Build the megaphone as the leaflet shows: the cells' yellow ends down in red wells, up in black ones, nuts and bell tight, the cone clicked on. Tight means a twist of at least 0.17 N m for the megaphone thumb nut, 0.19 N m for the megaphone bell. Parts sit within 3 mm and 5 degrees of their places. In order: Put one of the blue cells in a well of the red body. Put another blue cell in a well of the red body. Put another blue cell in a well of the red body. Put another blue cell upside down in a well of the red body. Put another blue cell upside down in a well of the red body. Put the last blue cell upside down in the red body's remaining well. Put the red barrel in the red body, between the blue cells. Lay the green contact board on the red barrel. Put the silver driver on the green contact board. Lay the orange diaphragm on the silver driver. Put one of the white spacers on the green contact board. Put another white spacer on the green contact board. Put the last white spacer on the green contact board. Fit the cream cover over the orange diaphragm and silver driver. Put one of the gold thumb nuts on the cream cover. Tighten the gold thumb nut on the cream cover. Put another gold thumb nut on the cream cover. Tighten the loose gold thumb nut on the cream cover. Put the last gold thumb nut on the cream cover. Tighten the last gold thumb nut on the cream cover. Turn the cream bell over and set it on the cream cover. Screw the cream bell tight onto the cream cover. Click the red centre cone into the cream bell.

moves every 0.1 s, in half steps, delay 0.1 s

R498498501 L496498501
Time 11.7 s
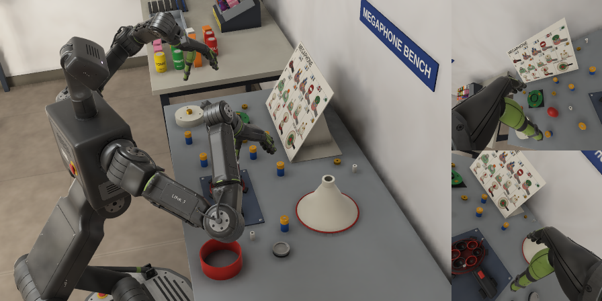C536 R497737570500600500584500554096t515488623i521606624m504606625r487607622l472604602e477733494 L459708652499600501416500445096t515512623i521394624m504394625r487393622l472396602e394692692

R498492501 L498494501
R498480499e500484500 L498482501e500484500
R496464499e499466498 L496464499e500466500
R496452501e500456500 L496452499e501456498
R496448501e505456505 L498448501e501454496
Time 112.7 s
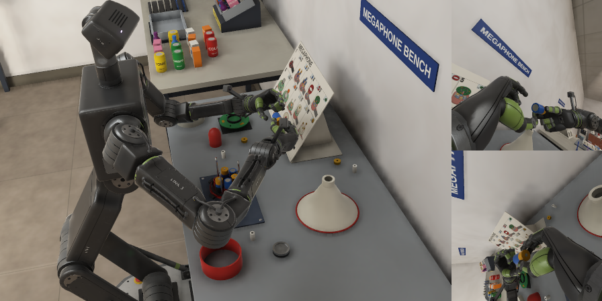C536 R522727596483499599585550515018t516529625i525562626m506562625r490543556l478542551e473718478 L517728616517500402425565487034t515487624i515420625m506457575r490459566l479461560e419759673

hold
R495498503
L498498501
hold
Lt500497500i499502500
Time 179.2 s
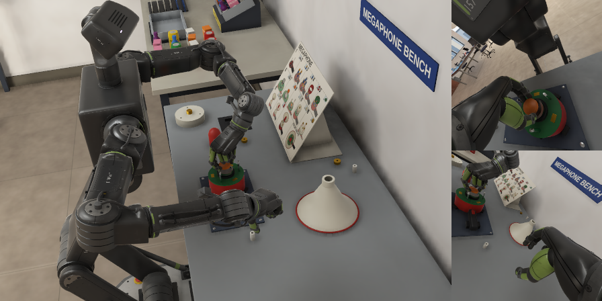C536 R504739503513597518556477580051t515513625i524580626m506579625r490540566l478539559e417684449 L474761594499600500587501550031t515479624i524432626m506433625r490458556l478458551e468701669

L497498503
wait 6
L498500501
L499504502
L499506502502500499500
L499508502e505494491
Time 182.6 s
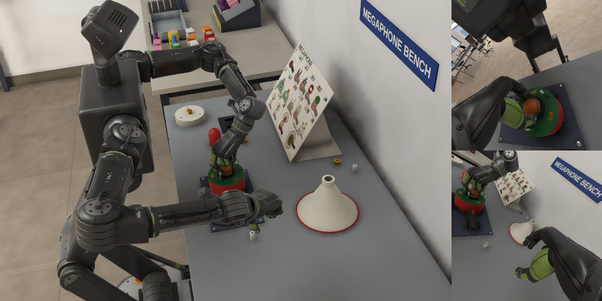C536 R504739503513597518556477580051t515513625i524580626m506579625r490540566l478539559e417684449 L475764594498600504587500550033t515480625i524432626m506432625r490458556l478458551e469701667

Li500496500m500496500
Lm500497500
Lt500499500
Lt500499500
L498492501i500497500m500499500r500502502l500501501
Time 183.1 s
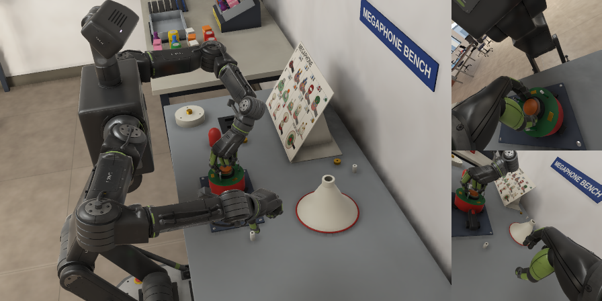C536 R504739503513597518556477580051t515513625i524580626m506579625r490540566l478539559e417684449 L475765594498600504587500550039t515483625i524428626m506428625r490458556l478458551e469701667

L498476501t500499500i500498500m500498500r500502506l501502505
L498462501l500502504
L498456501t500499500l501502504
L498462501t500499500r500500502l501502503
L499478502r500500502l501501503
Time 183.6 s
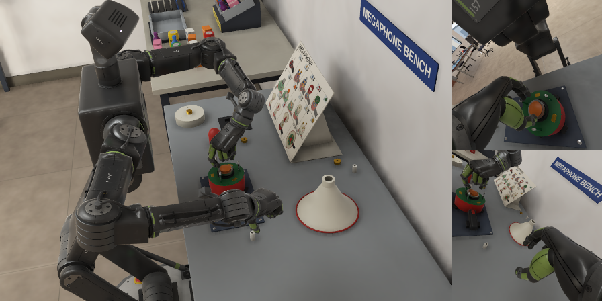C536 R504739503513597518556477580051t515513625i524580626m506579625r490540566l478539559e417684449 L475756594499600503587500550040t515481625i524426626m506426625r490460562l479461556e469697668

Lr500500502
L497498503r500500502
Lr500500502l500500501
L498498501l500500501
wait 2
L497490526500494500500t500496500i500503500m500503501
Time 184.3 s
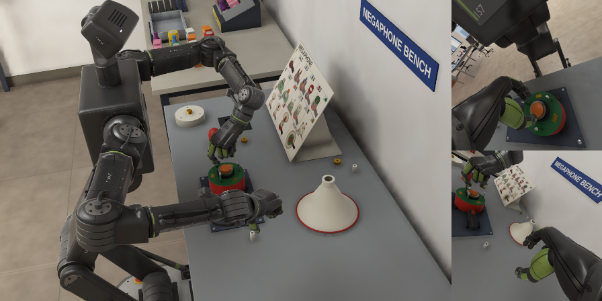C536 R504739503513597518556477580051t515513625i524580626m506579625r490540566l478539559e417684449 L475755594498600504587500550040t515481625i524426626m506426625r490460566l479461559e469697668

L494482554498486499500t500495499i499503499m500501500e472486557
L491486585498476499500t500491498i499505499m500503499r500500498l500499499e452486584
L490496605498470499500t500498500i500502500m500502500r500500501l500499500e434490598
L489504615498468499500t500496500i500503500m500503500r500500499l501499499e422500597
L489510615499470498500t500503501i500499501m500499501r500500501l501500501e414504588
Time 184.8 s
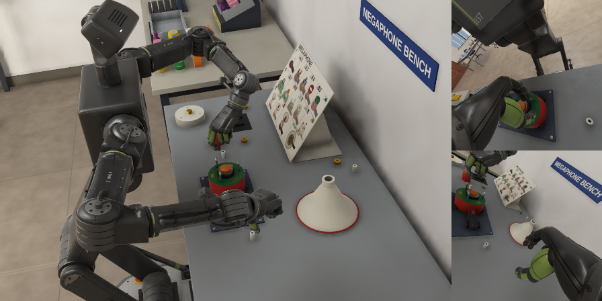C536 R504739504513597518556477580051t515513625i524580626m506579625r490540566l478539559e417684449 L473753617499600501574500568029t515474624i524431625m506430625r490460565l479461559e454695691

L491526609498470499500i500499500m500499500e413508576
L492542599498472499500m500499500e420514559
L493568571500480500500e447528533
L495584540500490500500e476532512
L497578518500496500500e496530499
